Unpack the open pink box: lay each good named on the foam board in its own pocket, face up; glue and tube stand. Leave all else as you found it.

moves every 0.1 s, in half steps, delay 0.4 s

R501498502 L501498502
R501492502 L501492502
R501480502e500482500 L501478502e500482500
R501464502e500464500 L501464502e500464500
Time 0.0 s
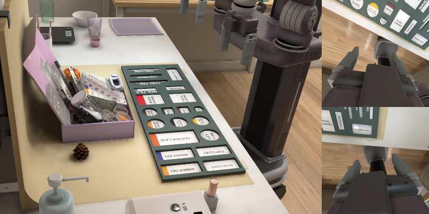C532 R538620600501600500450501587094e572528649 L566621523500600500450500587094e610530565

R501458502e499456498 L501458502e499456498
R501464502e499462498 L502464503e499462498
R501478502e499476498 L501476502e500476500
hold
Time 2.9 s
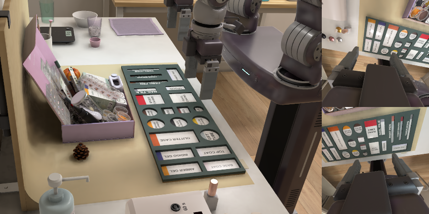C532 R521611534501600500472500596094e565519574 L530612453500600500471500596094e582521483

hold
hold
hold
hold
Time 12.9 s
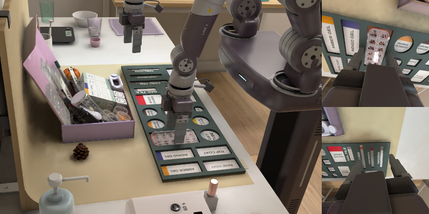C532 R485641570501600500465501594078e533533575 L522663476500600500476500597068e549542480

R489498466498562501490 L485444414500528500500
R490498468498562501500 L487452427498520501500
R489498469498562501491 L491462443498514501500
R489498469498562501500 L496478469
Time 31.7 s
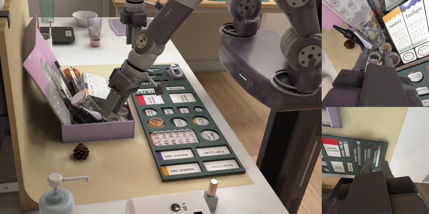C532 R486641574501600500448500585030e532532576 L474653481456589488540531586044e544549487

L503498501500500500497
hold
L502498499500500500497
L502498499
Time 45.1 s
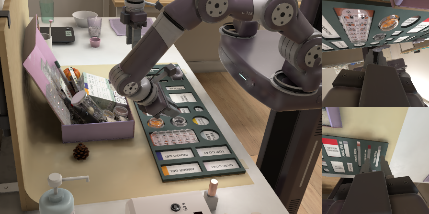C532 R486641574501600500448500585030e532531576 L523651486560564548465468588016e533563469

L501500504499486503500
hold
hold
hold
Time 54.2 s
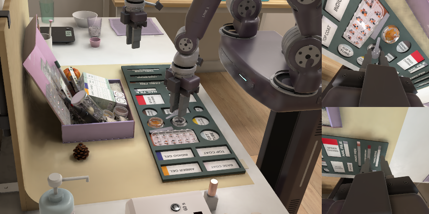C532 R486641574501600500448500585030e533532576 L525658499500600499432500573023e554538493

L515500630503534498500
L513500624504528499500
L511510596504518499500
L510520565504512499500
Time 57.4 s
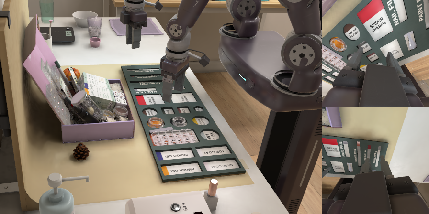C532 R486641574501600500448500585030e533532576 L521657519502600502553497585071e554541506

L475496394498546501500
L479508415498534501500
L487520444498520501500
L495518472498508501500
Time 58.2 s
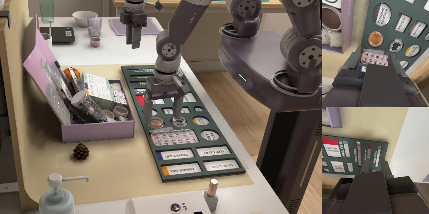C532 R486641574501600500448500585030e533532576 L512659485501600501593499536079e549542486

hold
L502516496
L503532493499500503500
L502536496
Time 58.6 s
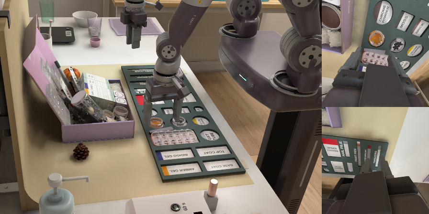C532 R486641574501600500448500585030e533532576 L512659485501600500593499536079e548543486

L502528499
L503516501
hold
hold
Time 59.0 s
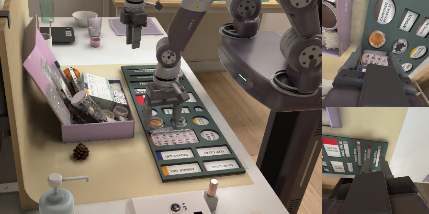C532 R486641574501600500448500585030e533532576 L512664484500600500593500536079e547545485

L502500499500500500497
hold
hold
L503500501500500500497
hold
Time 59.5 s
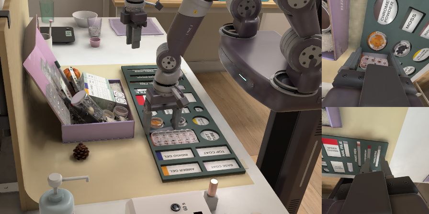C532 R486641574501600500448500585030e533532576 L512666484499600500593501536079e545548485

L503500501500500500497
hold
hold
hold
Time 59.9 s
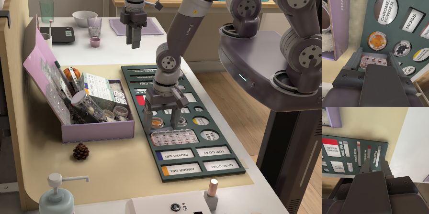C532 R486641574501600500448500585030e533532576 L512666484499600500593501536073e545548485

hold
R502498489499498513500 L501476504
R502498477498496526500 L498456508499502503500
R502498470498496533500 L493458512500508514500
R502498467497496536500 L492474513501514526500
R503498464494494538500 L487480516500520536500
R502498463492492539500 L483480518499522542500
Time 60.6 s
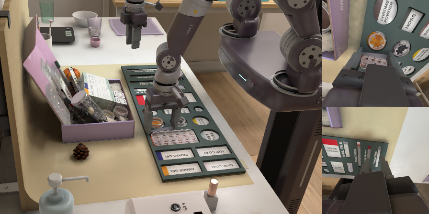C532 R486641574500600500447500585030e534532576 L512666485500600500593500536072e546547486

R502498460491492540500 L483476518497524545500
R503496457488492539504e517500489 L483474518498522547500
R505494451478494536500 L482472524505520547500
R508496447468496531500 L484470530519516543500
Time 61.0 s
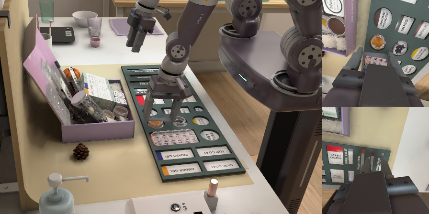C532 R486641568476597498446489584030e542529573 L510659487486599500595513529072e552541487

R509498446449500517500 L486468533538510532500
R513496443433502504500 L488468537556506523500
R516496441422504487500 L491468540567504510500
R519496442418502478506 L493466541573508501500
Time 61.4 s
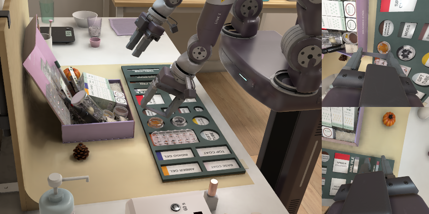C532 R487641558447584487447480582034e546529571 L506653492452587505587548512072e559539488

R521496445417496469500 L496466537570514494500
R522494447419490463500 L499468534568522490500
R523494451424482459500 L500468532562528488500
R522492454429476459500 L502468528553534489500
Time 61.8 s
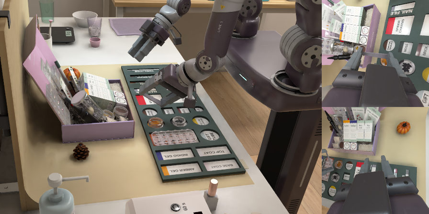C532 R489640546443568455450514585034e539533575 L503647499438570535578556526072e557540481

R523492458434468460500 L503470527544540490500
R525492462441462462500 L506474523539542493500
R523492466448456470500 L505476518536540500500
R522492468453456474500 L504478514534534504500
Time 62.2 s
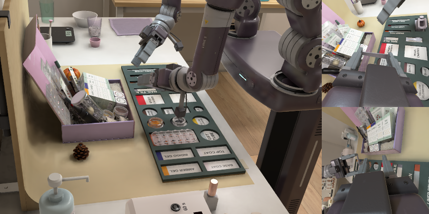C532 R493639535461544419457569558040e524544582 L502640507449547572586536537072e548546470

R521494474457460478500 L503486508522520504500
R517494479461468485500
R511496488476482492500
R505498497489494498500
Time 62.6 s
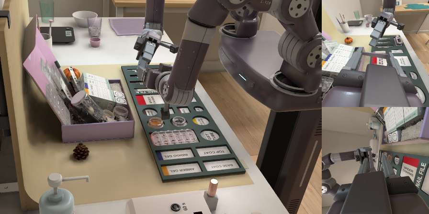C532 R498636526493511401471595513040e510562584 L503634512475525594595523519072e540556465

hold
hold
hold
R502498499
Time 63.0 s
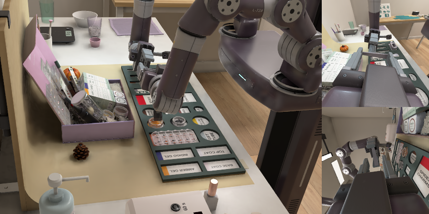C532 R501635522516485402483597482040e504577579 L503633513483515597596524513072e537560465

hold
L500498500
hold
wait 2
R503494479503500501497
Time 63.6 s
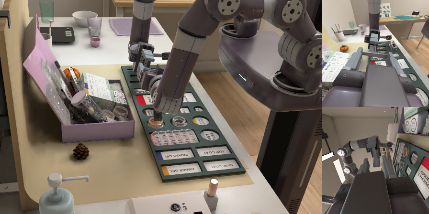C532 R501635521516483403483597481040e504577579 L503633513483515597596524513072e537560465

R501488458
R505488453502500499500
R506492462502500499497
R505494479
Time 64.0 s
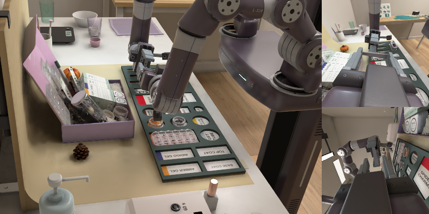C532 R501635521516483403483597481040e504577579 L503633513483515597596524513072e537560465

R503496493500500500497
hold
R501500502500500500497
hold
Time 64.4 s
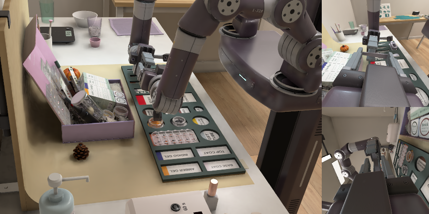C532 R501633512516485402483597482034e504575572 L503633513483515597596524513072e537560465

R502498499500500500497
hold
R503498501500500500497
hold
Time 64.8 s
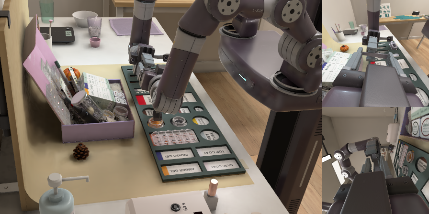C532 R501633512516485402483597482028e505575571 L503633513483515597596524513072e537560465

R501498502500500500497
hold
R502498499500500500497
hold
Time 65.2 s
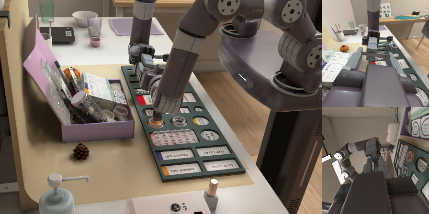C532 R501633512516485402484597482022e505575571 L503633513483515597596524513072e537560465

R503498501500500500497
hold
R503498501500500500497
hold
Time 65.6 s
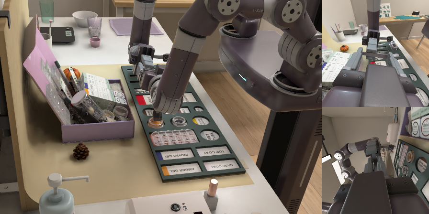C532 R501633512516485402484597482016e505575571 L503633513483515597596524513072e537560465

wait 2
L500500500500500500508
hold
L503498501
hold
L503498501
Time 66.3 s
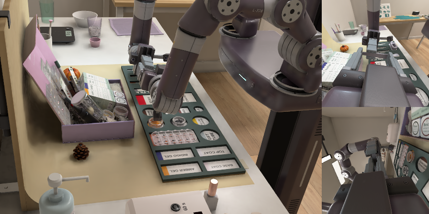C532 R501633512516485402484597483012e505574571 L503633513483515597596524513072e537560465

hold
R500500507 L504496488
R497502521 L507492464
R496506527508504502500 L507494457493492497500
R497508517525512505500 L503502464482478491500
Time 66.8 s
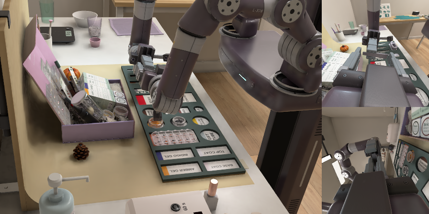C532 R501633512516485402484597482012e505574571 L503633513483515597596524513080e537561465

R497510509538522506500 L499504474476464490497
R496512508543530510500 L497504471474454493500
R491516511544534516500 L497506463471450500500
R490516514546534522500 L497508456467448505500
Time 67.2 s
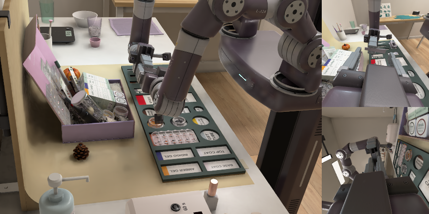C532 R501634515515487402483597485012e505574574 L504632507481517597596523515080e539559461

R490518517551532529500 L498508451460450508500
R490518521554526534500 L500508447452454508497
R491518526557522534500 L504508445445460508500
R492516527559516535500 L506508441441466506497
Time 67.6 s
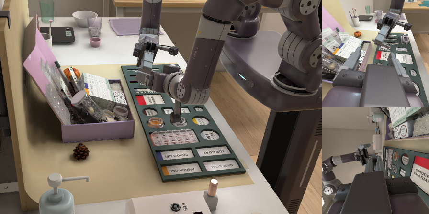C532 R499637517495516401476596517012e511560576 L503633501454535582589524540080e548548462

R494518531563510533500 L507506435438468501500
R492518532566506530500 L510506433436470495497
R493516533566504523500 L513506433442472489500
R496516534563504515500 L515504432451472480497
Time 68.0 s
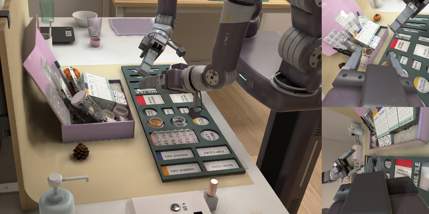C532 R497641522469547417464574556012e522546572 L503635490429552547570545556075e559538468

R498516533557504503500 L515504437476464471500
R500516532548508489500 L518506444508454466497
R503516529535512477500 L516506448529448464500
R503514527521516467500 L518506447530446463497
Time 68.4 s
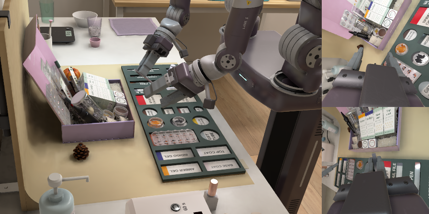C532 R495645528453568443455538581012e535537564 L505637478425565510561563547069e569533478

R504510521513514469500 L515504458525456469500
R501504512506508484500 L507500481513476484497
R501500504 L500498493504492495500
L502500499500500500497
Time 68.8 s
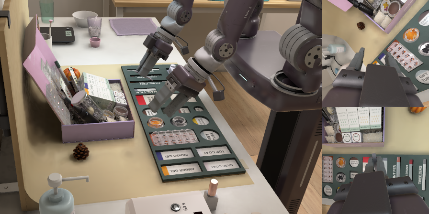C532 R496649536455586477460504592012e541534559 L510638464445582486559550564063e572529479

Le481490493
L502498499500500500497
Le476486492
R501500502502502496500 L501498494501496497497
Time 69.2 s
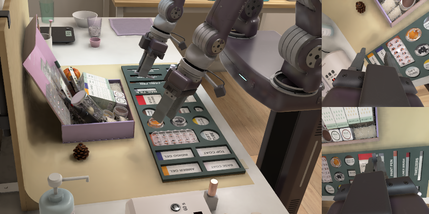C532 R496651539467593484467504594012e539533559 L511639458460591487550533580057e568527476

R502502506502504492500 L504500492506490494500
R503504508503506491500 L506502494509486489500
R503504508504506488500 L508500487508482487500
R504502509504506488500 L508500483506482487500
